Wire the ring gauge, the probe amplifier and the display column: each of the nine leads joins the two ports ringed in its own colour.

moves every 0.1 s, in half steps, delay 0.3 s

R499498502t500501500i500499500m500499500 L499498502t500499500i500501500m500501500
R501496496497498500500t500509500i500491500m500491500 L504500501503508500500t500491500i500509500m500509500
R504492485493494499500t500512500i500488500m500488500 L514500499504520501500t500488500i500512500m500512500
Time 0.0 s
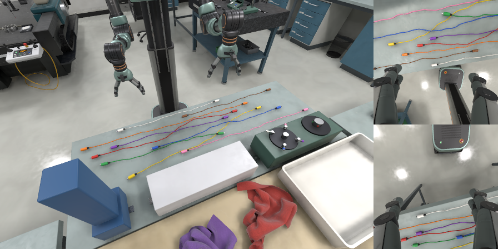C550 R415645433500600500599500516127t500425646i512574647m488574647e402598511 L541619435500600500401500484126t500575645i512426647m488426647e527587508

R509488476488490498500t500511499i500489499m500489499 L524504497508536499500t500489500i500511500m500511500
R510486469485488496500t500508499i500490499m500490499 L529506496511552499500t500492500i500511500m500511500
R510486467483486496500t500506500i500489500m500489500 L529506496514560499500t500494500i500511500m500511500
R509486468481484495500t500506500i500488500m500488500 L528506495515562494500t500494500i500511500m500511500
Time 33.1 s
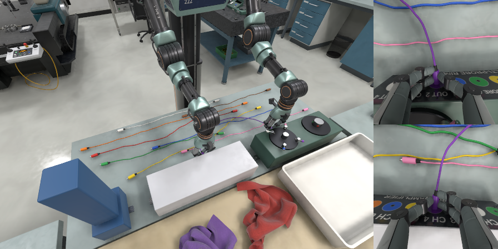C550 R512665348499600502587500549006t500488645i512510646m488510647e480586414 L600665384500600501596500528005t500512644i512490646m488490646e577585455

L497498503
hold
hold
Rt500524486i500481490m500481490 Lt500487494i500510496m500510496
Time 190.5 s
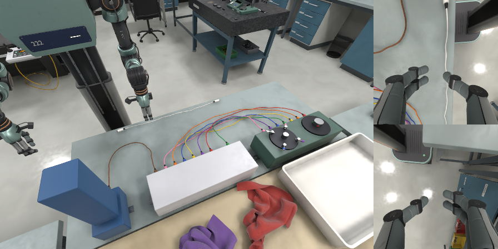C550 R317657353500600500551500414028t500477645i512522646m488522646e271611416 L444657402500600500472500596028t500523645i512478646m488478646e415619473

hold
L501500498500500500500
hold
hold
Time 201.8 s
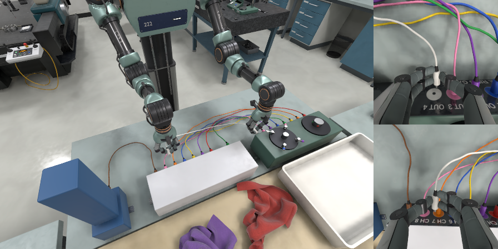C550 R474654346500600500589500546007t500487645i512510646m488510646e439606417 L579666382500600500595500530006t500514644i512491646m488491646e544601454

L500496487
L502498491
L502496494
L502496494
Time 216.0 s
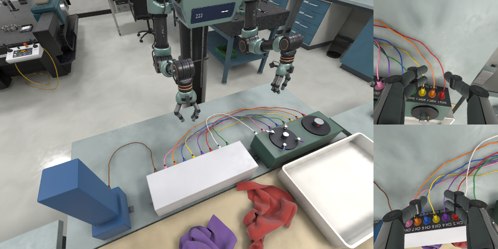C550 R496646385505598480598500522033t500475646i512524647m488524647e462619463 L620646436511598483585500553032t500525646i512476647m488476646e590619516

hold
hold
hold
hold
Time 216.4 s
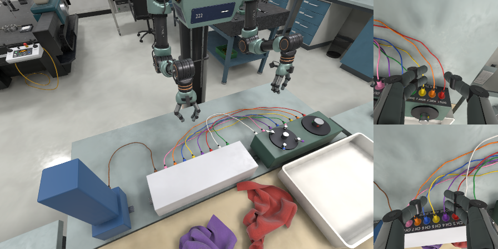C550 R496646385505598480598500522033t500475646i512524647m488524647e462619463 L620646436511598483584500553032t500525646i512476647m488476646e590619516

done
